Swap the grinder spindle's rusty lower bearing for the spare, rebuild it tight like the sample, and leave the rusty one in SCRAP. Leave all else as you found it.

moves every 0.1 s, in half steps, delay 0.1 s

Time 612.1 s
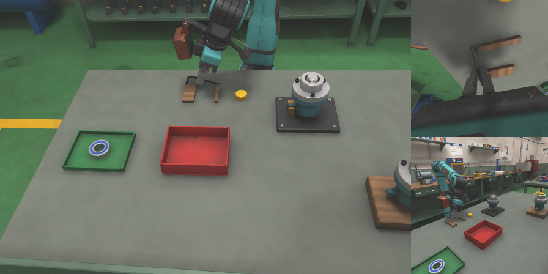C547 R484662458462593504491500400014

hold
R494496503500500498500
R482494504500500496500
R472490505499500494500
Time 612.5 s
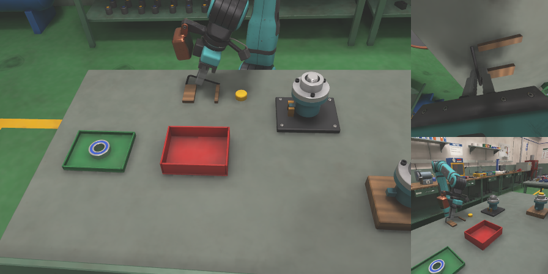C547 R483662458463593504490500400012

R466488503499500492500
R468490503499500492500
R474492504
R482494504
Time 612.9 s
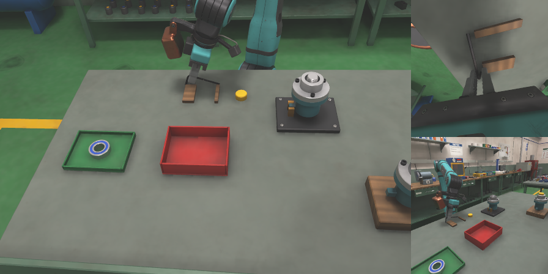C547 R477660459467594504491500400012

hold
hold
hold
R500498502498500498488
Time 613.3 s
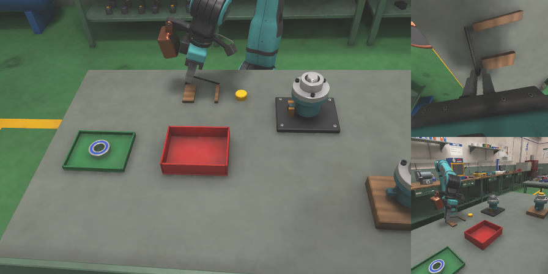C547 R476660459467594504491500400012

hold
hold
R502498500500500500500
hold
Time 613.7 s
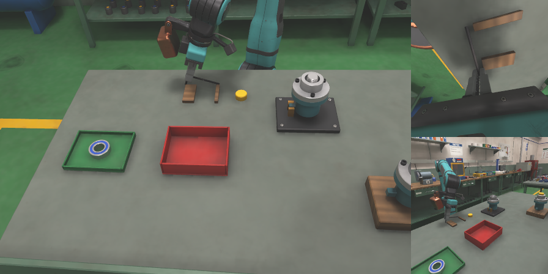C547 R476660459468595503491500400004

hold
R500498502
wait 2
R500478502
R504454500
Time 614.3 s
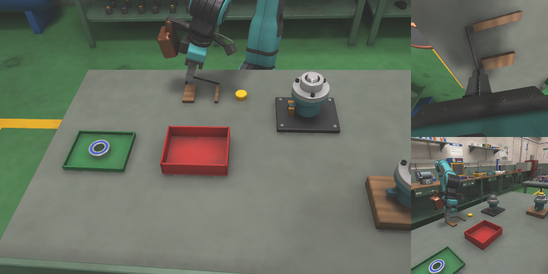C547 R476660459468595503491500400004

R525432490500506498500
R550422477499512494500
R579428464499518488500
R599438454498522484500
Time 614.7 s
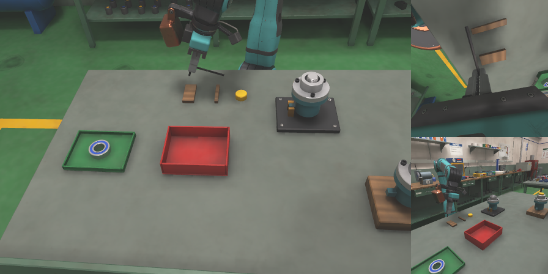C547 R481649456469595504487500401004

R614448449498524484500
R618452446497526482500
R619454445496526482500
R620452444495526483500
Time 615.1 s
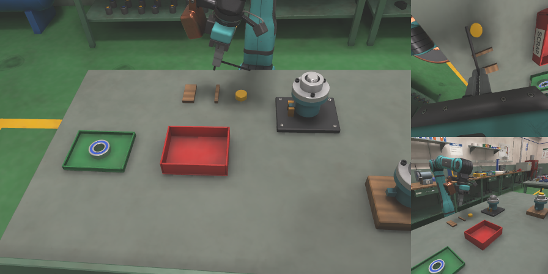C547 R502639446479598506471500404004

R620452443495526483500
R620452444492528484500
R620452445493528483500
R619452444493528483500
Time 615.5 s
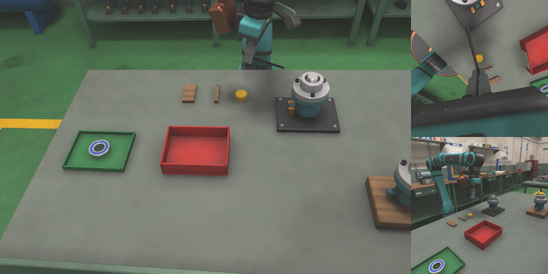C547 R519632438488599505458500409004

R620452444491526482500
R614460446491524484500
R595484456492520486500
R570510468494516490500
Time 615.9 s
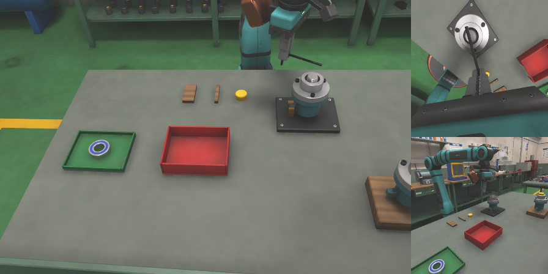C547 R540625428497600502444500417004

R539524483
R517526493
hold
hold
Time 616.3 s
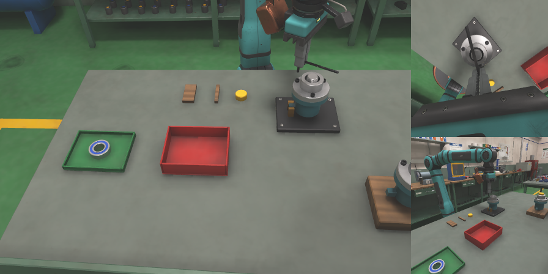C547 R545629425500600500441500420004

R501502502
hold
hold
hold
R498510501501500502500
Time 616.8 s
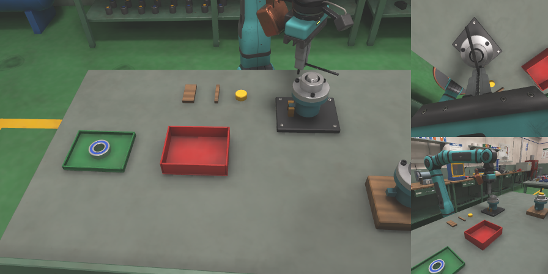C547 R546629425500600500441500420004

R500522500
R501528502501502502500
R501524502
hold
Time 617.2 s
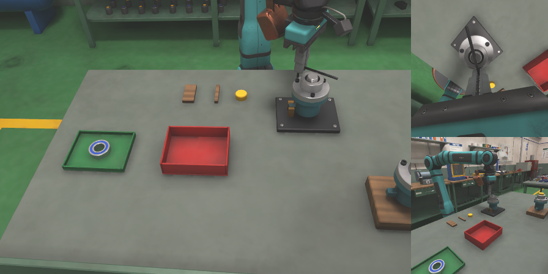C547 R546632425499600501440500420004

R500506503
hold
hold
R500498503500452500500
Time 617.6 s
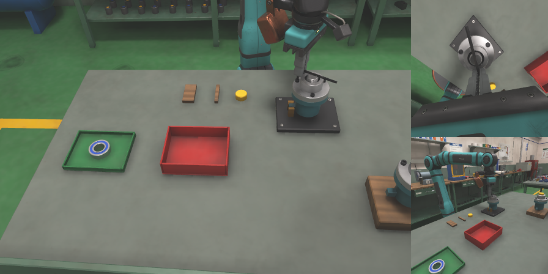C547 R546634425499600501440500420004

R501498504500406500500
R500498507500370500500
R501498506500362500500
R499498506500360500500
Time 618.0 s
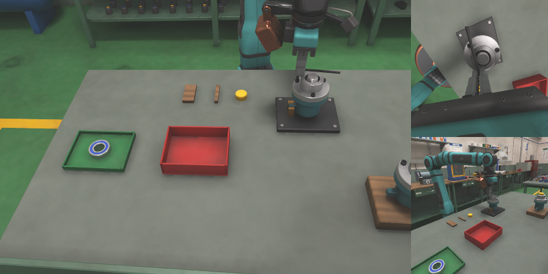C547 R546634425499600500488500401004

R498498506500362500500
R499498506498362500500
R498498506498362499500
R497498505500362500500
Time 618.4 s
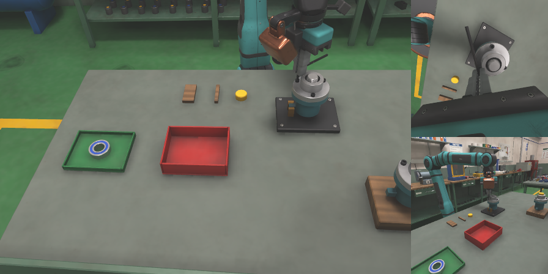C547 R545634426499600499564500423004

R496498504500364500500
R496498505500364500500
R497498503500364500500
R496498503500364500500
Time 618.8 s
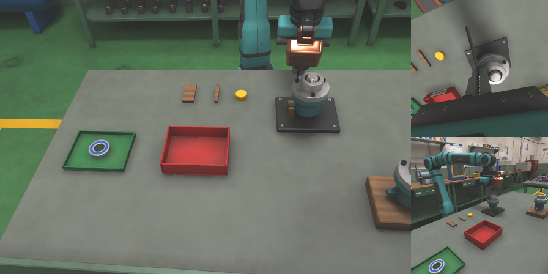C547 R545634426500600499600500492004

R496498500500364500500
R496498499500362498500
R498498499501362498500
R498498499500362500500
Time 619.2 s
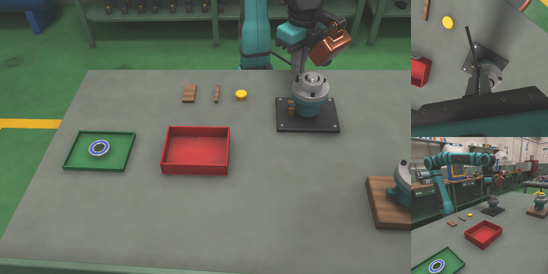C547 R544634426501600499568500573004

R499498499500364500500
R499498498500364500500
R499498498500364500500
R502498498500360500500
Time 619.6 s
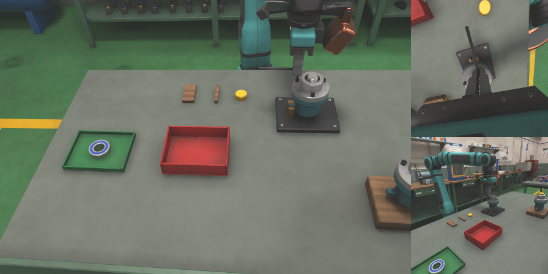C547 R544634425501600500505500600004

R502498498500358500500
R502498499502358501500
R503498499502358501500
R504498501500358500500
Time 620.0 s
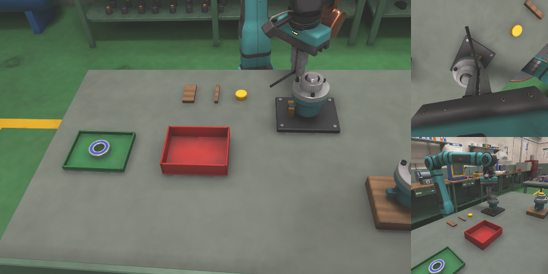C547 R544634425501600501430500571004

R504496502500370500500
R503490501500416500500
R501482502500478500500
R498482502500548500500
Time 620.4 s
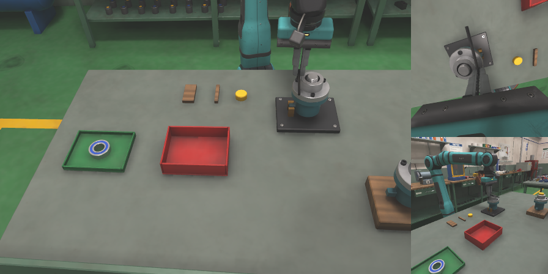C547 R545633424500600501401500514004

R496488503500600500500
R497496503500628500500
R497498503500638500500
R497498507500640500500
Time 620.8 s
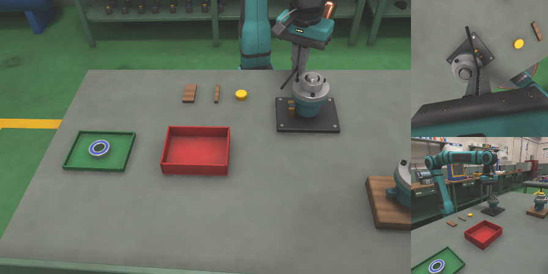C547 R544632425501600501423500563004

R497498506500638500500
R498498506498638499500
R500500506498636499500
R501500506498636500500
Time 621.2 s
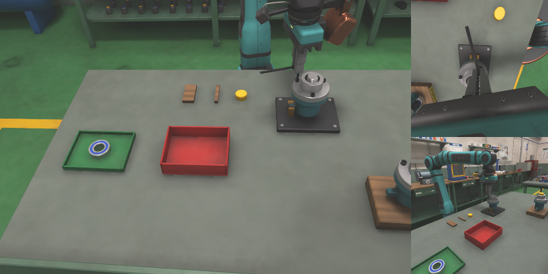C547 R544632425502600500503500600004

R500500506500636500500
R501498506500636500500
R502498505500638500500
R504498505500638500500
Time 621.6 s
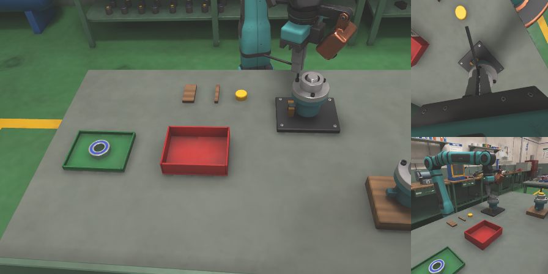C547 R544632426501600499566500575004

R504498504500638500500
R505498503500636500500
R503498503499636502500
R504500503500636502500
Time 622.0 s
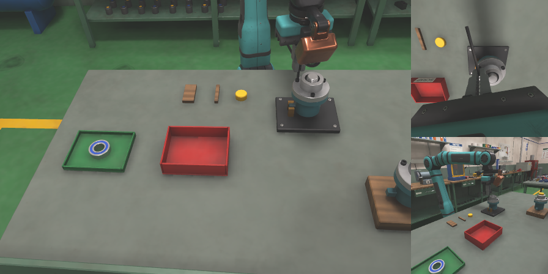C547 R545632426500600499600500504004

R504500502500638500500
R504500499500638500500
R502498499500638500500
R502498499500636500500
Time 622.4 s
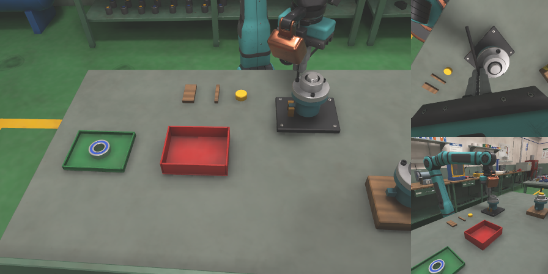C547 R545632426499600499572500431004

R501498498500636500500
R501498498500636500500
R501498498500638500500
R500498498502640500500
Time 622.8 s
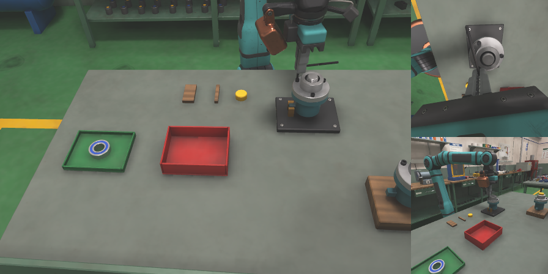C547 R546632425499600500501500400004

R500500498502634500500
R499504498500596500500
R500508500500552500500
R500508503
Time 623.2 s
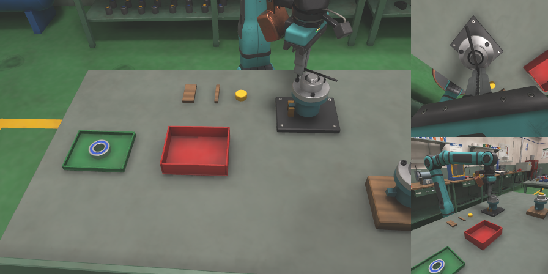C547 R546633425499600501437500422004

hold
hold
hold
R500498503500454500500
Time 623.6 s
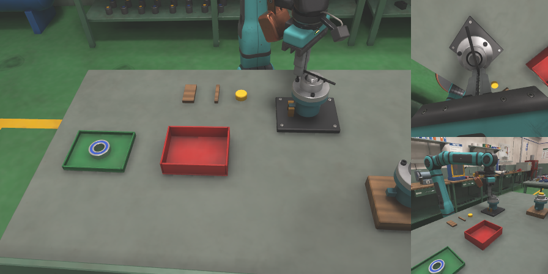C547 R546634425499600501434500425004

R501498504500408500500
R501498504500374500500
R501498506500364500500
R500498506498362501500
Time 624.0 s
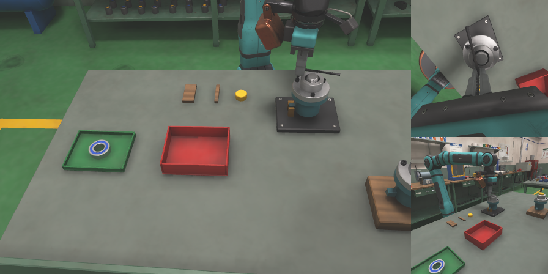C547 R546634425499600501478501402004

R499498506498360500500
R497498506498360500500
R496498505500360500500
R497498505500360500500
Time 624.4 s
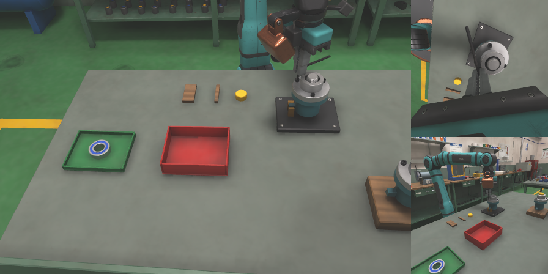C547 R545634426499600499556500417004

R496498505500362500500
R495498504500364500500
R496498502500366500500
R496498501500366500500
